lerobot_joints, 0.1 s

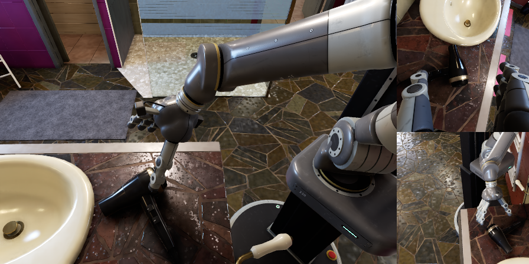R joints -44 29 -103 133 61 48 -10, 433 -353 188, 48 -30 -82, -37 -92 12, 152, tips 0 -93 176, 30 90 178, 0 90 178, -30 90 178. Torso joints 743. Camera 574 10 652, -44 -53 -72, -78 63 2
{"j1.pos": -43.6, "j2.pos": 29.2, "j3.pos": -103.1, "j4.pos": 132.9, "j5.pos": 61.3, "j6.pos": 47.6, "j7.pos": -10.1, "grip.pos": 100, "thumb_x.pos": 0.0, "thumb_y.pos": -93.5, "thumb_z.pos": 176.0, "index_x.pos": 30.3, "index_y.pos": 90.2, "index_z.pos": 178.2, "middle_x.pos": 0.0, "middle_y.pos": 90.2, "middle_z.pos": 178.2, "ring_x.pos": -30.3, "ring_y.pos": 90.2, "ring_z.pos": 178.2, "t1.pos": 743.3}

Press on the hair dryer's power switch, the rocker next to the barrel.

{"j1.pos": -46.7, "j2.pos": 30.6, "j3.pos": -107.8, "j4.pos": 133.0, "j5.pos": 58.2, "j6.pos": 50.7, "j7.pos": -9.2, "grip.pos": 100, "thumb_x.pos": 0.0, "thumb_y.pos": -93.3, "thumb_z.pos": 176.1, "index_x.pos": 30.3, "index_y.pos": 90.1, "index_z.pos": 178.2, "middle_x.pos": 0.0, "middle_y.pos": 90.1, "middle_z.pos": 178.2, "ring_x.pos": -30.3, "ring_y.pos": 90.1, "ring_z.pos": 178.2, "t1.pos": 743.3}
